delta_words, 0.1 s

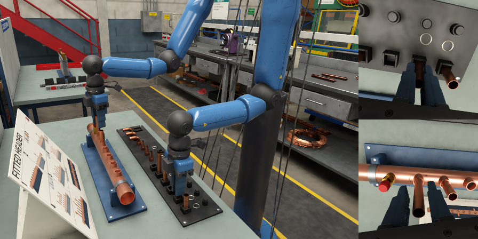R -305 408 931, 0 100 0, 68 0 -74, 32. L 8 511 664, 0 100 0, 46 0 -89, 15. Base. Camera 555, 1 38 92, 100 -2 0

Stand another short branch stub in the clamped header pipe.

R right 23 down 13 away 18 cw 1 L right 1 up 28 away 1 tipaway 0 close 14 B500500500
